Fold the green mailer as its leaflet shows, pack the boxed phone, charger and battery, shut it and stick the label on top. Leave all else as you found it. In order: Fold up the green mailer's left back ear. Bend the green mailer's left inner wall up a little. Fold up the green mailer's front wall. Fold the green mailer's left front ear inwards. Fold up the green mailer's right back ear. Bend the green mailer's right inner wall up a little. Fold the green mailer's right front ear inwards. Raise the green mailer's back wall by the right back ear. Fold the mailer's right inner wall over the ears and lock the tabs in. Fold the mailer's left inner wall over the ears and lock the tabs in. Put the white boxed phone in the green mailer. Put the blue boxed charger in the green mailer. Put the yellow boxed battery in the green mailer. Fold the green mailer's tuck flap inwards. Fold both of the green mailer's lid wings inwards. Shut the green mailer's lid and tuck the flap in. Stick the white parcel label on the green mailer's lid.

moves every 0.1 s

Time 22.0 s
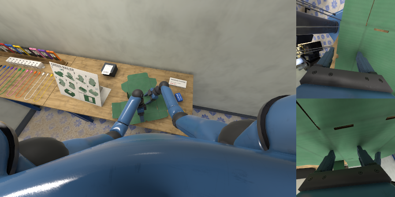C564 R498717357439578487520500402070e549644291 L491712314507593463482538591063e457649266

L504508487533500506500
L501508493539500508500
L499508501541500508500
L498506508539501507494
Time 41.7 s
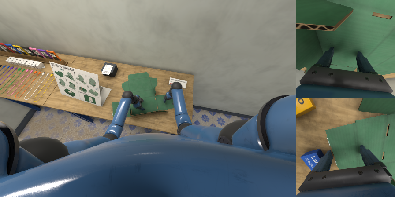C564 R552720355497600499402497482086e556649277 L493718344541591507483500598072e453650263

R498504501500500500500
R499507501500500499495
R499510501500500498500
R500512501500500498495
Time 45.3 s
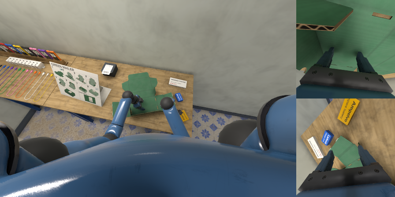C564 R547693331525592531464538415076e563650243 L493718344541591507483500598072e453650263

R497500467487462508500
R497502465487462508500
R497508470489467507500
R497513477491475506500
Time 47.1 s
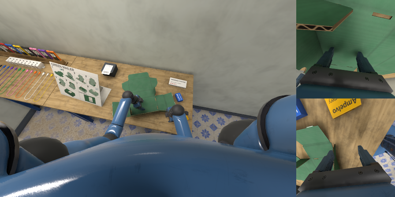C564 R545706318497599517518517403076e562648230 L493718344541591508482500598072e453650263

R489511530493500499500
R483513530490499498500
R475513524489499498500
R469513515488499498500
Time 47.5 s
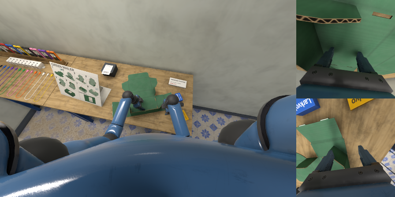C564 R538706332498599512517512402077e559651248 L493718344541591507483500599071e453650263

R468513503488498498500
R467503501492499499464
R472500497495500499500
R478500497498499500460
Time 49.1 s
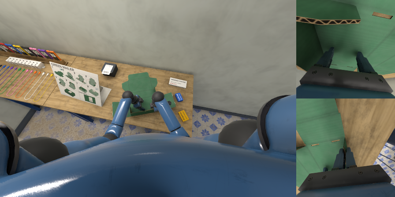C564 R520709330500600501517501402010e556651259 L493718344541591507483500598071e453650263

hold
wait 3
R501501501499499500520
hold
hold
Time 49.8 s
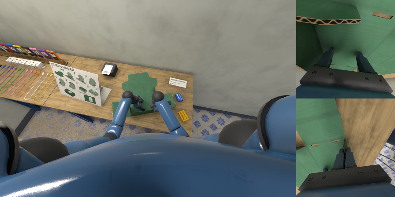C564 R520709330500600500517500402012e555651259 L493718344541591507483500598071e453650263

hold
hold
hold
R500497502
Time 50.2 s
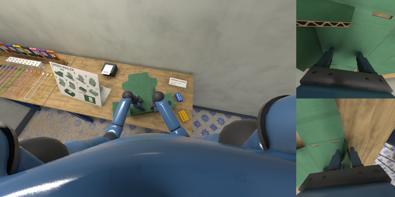C564 R520709330500600500518500402030e555651259 L493718344541591507483500598071e453650263

R501492502
R503482504
R505472505
R504468516500508500506
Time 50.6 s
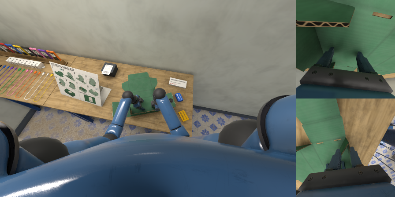C564 R521699332500600500517500401030e555651260 L493718344541591507483500598072e453650263

R501472533499523499500
R498480543498533497500
R497489545497536497500
R497495543498537498500
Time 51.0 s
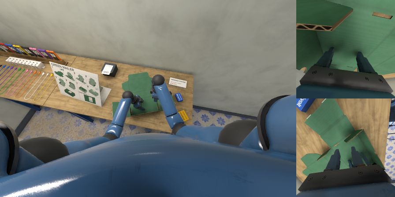C564 R520691349502600496468497405036e549649276 L493718343541591507483500598072e453650263

R497499541498538498500
R497501540498537497500
R497503540499537497500
R497506541499538497500
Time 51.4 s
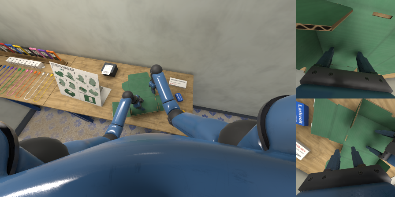C564 R519692367504600492421498438036e543642294 L493718344541591507483500598072e453650263

R497509543499538498500
R497512540499533498500
R497517531499525499500
R498515520500516499500
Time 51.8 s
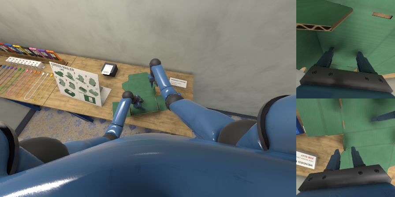C564 R518698381502599489402500479036e540630311 L493718343541591507483500598072e453650263

hold
R500502502
hold
hold
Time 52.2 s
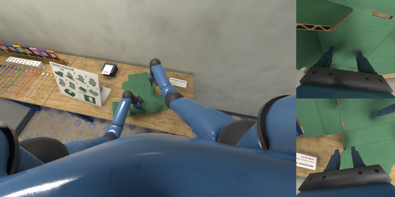C564 R517698382502599489402500482036e539629314 L493718344541591507483500598072e453650263

hold
R500502502
hold
hold
R500501502
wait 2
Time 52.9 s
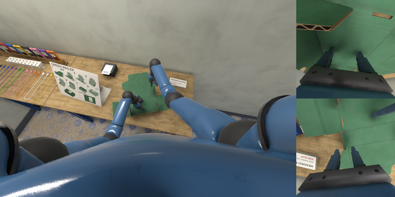C564 R517698383502599489402500481036e539628314 L493718344541591507483500598072e453650263

R500513500500500500494
R500524499500500500488
R500525498 L502511501
R500520500500500500464 L503514501500499500500
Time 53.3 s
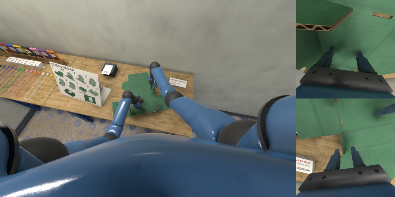C564 R517706382502599489402500481036e539628315 L493718344541591507483500598072e453650263

R500512501
R501505502
hold
R500504502499500501500
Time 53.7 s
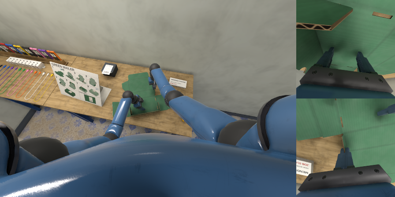C564 R518708382503599490402501482002e539627316 L494718344541591507483500598072e453650264

L503514501
hold
hold
R500503501501500501504
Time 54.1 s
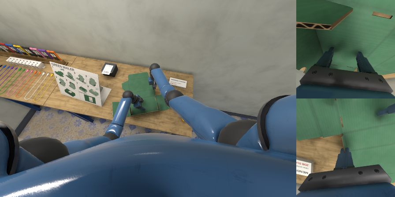C564 R518708382503599490402501482002e539627316 L494718345541591507483500598072e453650264

R500502500502500501500
R501500497504500502500
R501497493507500502500
R502495489508500502500
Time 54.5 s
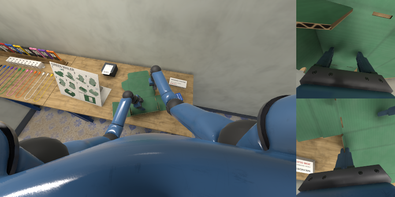C564 R518706380501600501402501482003e541634307 L493718344541591507483500598072e453650263

R503494486508500502500
R503496484508499502500
R503497483508499502500
R504499482508500503500
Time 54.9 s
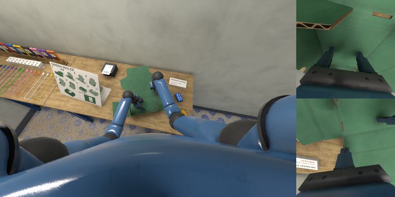C564 R519704374497598518402501482003e546644291 L494718344541591507483500598072e453650264

R504502481508500503504
R504504481508500502500
R504507480508500502500
R504510481508500502500
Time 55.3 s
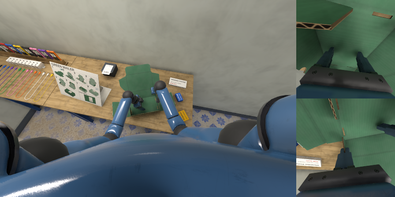C564 R521703367494594535402501482003e551650274 L494718344541591507483500598072e453650264

R504512482508500502500
R504515482507499502500
R504518483508499502500
R503519486507499502500
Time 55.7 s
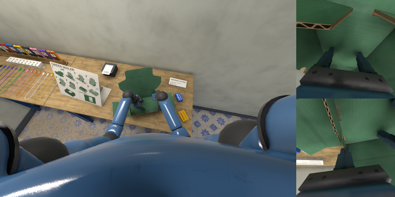C564 R522706361491586550402500482003e556652260 L493718345541591507482500598072e453650265

R502519488506499502500
R501515494503499501500
hold
hold
R500507502
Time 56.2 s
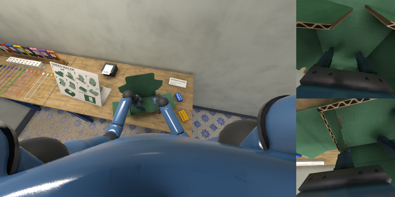C564 R522709358490583555402500482003e558652253 L493718345541591507483500598072e453650265

L502512501
L497502500
L490488499500499501512
L479470497499499507500
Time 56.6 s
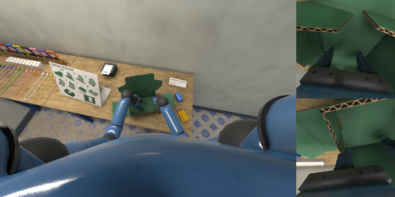C564 R522709357489583554402500481003e558651251 L490714343539592507482500598072e452650261

L470458495497500514500
L465455493496500520500
L462458492496500522500
L459475491496500520500
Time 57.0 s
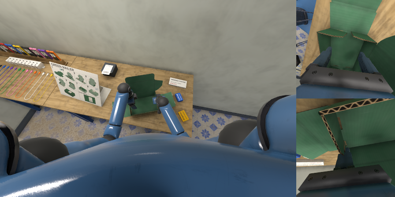C564 R522709357490583555402500481002e558651252 L475695340512599503482499598084e452650261

L460491492496500516500
L475499495497500509500
L491500499
hold
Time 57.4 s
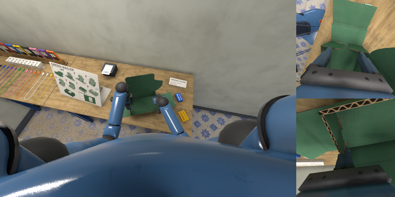C564 R522709357490583555402500481002e558651252 L466694337501600500482500598084e452650260

L500501500500500501500
L500501500
hold
hold
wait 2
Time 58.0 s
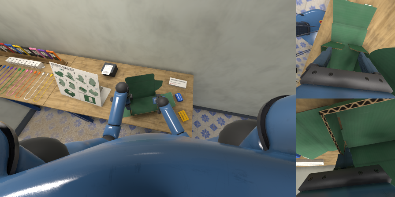C564 R522709357490583555402500481002e558651252 L466695337500600500482500598084e452650260

L500501502
hold
hold
hold
R500504499498500500490 L500510501500500500497
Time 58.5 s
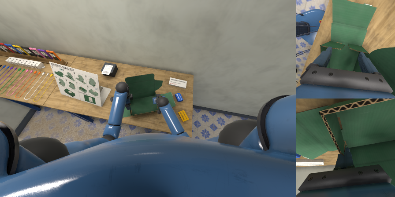C564 R522709357490583555402500481002e558651252 L466695338500600500482500598084e452650261

L499518502
L499517502
L500511502
L500507502500499500495
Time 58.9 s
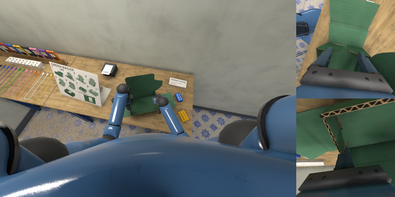C564 R522710357490583554402500481002e558651252 L466701339500600500482500598080e452650261

L499508502500499500489
L499509502
L500508502
L500511501
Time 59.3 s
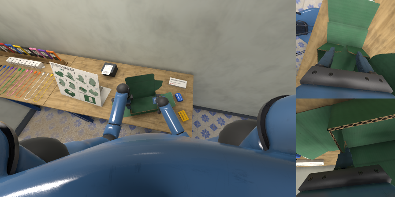C564 R522710358490583555402500481002e558651253 L465702340500600500481500598067e452650262

R500504499498500500518 L499514501500500500490
L499516500
L499516498
L499516498
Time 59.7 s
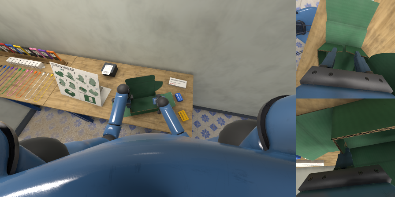C564 R522710357489583555402500481002e558651253 L465703341499600503481497598056e452650262

R500499500
R501487495
R505476489
R518474498495499502500
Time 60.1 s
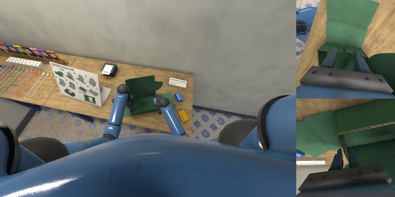C564 R523704354489584553402499481020e559651249 L465703341500600502481498598054e452650262

R533479511490498505480
R544488510484496509500
R549497501478495513500
R550503494474494515500
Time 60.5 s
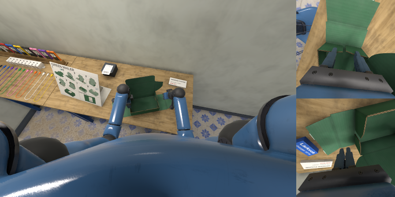C564 R541698355475591532404481478001e556652257 L465703341500600502481498598054e452650262

R550508490473494515500
R549515488475494514500
R545521488478495513500
R532524491485497508500
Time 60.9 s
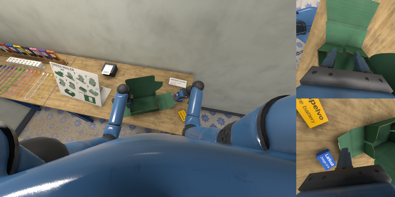C564 R562704349453588496414453482000e563649277 L465703341500600502481498598055e451650262

R518524495
R507516498498500500500
R501506501
hold
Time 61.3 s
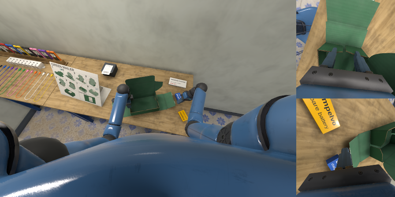C564 R567710347450586491415449484000e566648280 L465703341500600502481498598055e452650262

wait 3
R499501503
hold
R499501503
hold
hold
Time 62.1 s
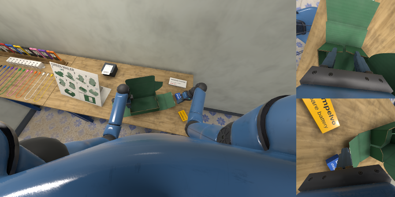C564 R567710347450586491415450484000e566648280 L465703341500600502481498598054e451650262

R495515502
R489526502
R484521508
R481507516
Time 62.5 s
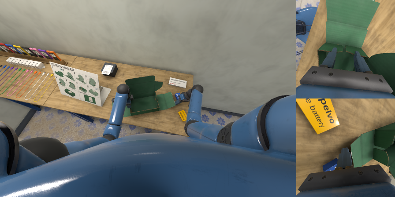C564 R563717348450586491415450484000e565648282 L465703341500600502481498598055e451650262

R478484520503501500500
R475464519507503500500
R467456515510505499500
R460456512511507497525
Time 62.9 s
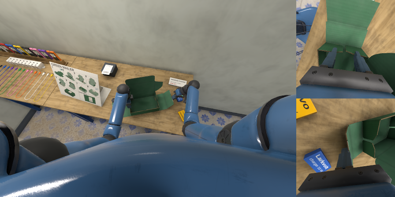C564 R552705355451587501414452483000e561649278 L465703341499600502481498598054e451650262

R461464510513507497500
R465475508513506497540
R467486503513505496540
R466494499513505496540
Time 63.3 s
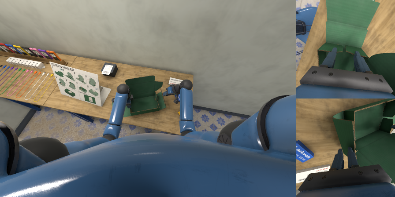C564 R536692357458588523409462482025e557651266 L465703341500600502481498598054e451650262

R464502496513505496532
R464508495512504496519
R473516496511503495500
R484523498510502494500
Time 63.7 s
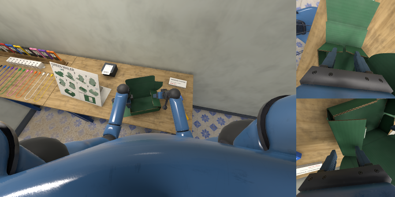C564 R522695355466584542406472482058e557652253 L465703341500600502481498598054e452650262

R493527500509502493500
R499527501507501492488
R503524502505500490500
R505521503503500489464
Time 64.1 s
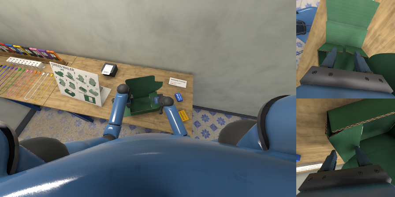C564 R520704354477582553403485481059e559651248 L465703341500600502481498598055e451650262

R502520503501500488500
R503529504500501487468
R505534504499501489500
R507535505
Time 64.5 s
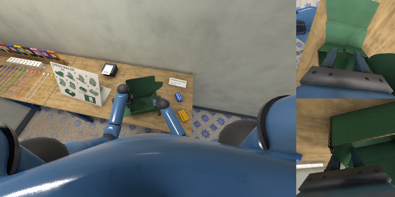C564 R521711355486582555402497480029e559651251 L465703342500600502481498598055e452650263

R503513506
R501510503
R501506503
R502503503499501499490
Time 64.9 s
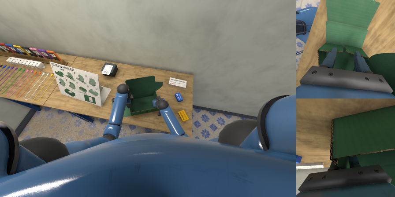C564 R521714355488582555402499480022e559651251 L465703341500600502481498598055e452650263

R502502503499501499490 L499513499
R501502503499500499490 L499511499
hold
R500502503500501499491
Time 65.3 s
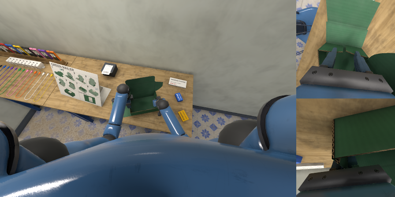C564 R522714354488583555402499480016e559651250 L465703341500600501481499598055e451650262

R500501503500501499500
hold
hold
hold
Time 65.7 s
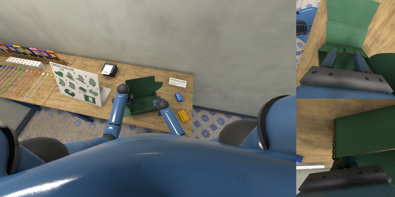C564 R522714354489583555402500481014e559651250 L465703341500600501481498598055e452650262

hold
hold
hold
R499500502
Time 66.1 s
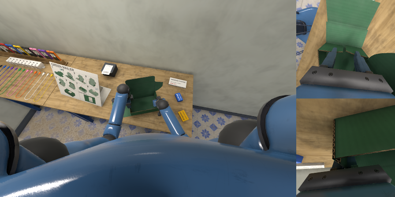C564 R522714354489583555402500481014e559651250 L465703341500600501481498598055e451650262

hold
R499500502
hold
hold
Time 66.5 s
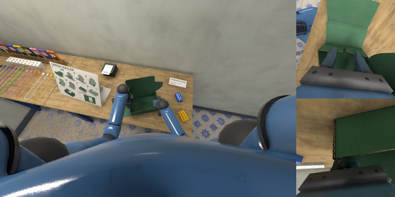C564 R522714354489583555402500481013e559651250 L465703341500600501481499598055e451650262

hold
hold
hold
R499506502499500500506
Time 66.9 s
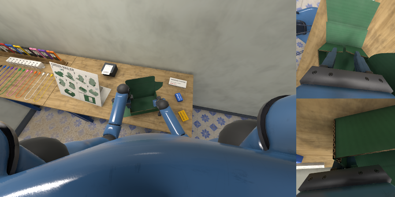C564 R522714354489583555402500481013e559651250 L465703341500600501481499598055e451650262

R499512502
R499515502
R499519502
R499519502499500500506
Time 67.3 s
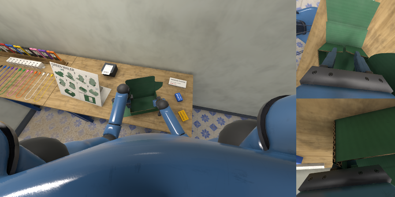C564 R522715355489583555402500481014e559651252 L465703342500600502481498598055e452650263

R499520502
R499519502
R499517502501500501506
hold
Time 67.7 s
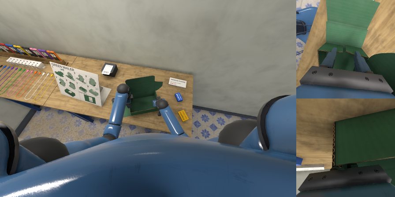C564 R522716355489584554402500481014e558651252 L465703342500600502481498598056e451650263

L499511499
hold
hold
R498511503501500500504 L499498499
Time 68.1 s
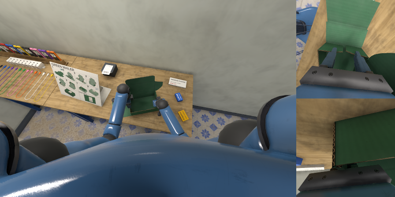C564 R522716355489584553402500480014e558651252 L465702341500600501481499598057e451650263

R497506504 L496486498497500500500
R497504504 L482476493498495498500
L466474485497488496460
L462483482495477493460
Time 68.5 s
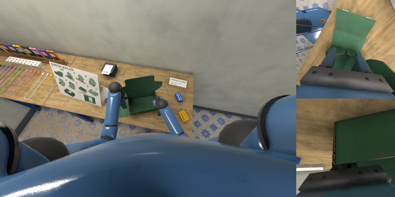C564 R522716354490584553402500480013e558651251 L455693335504600497468504595057e450651259

L465493484494468490460
L468500487494464489500
L470504491494463489460
L472507493493463489471
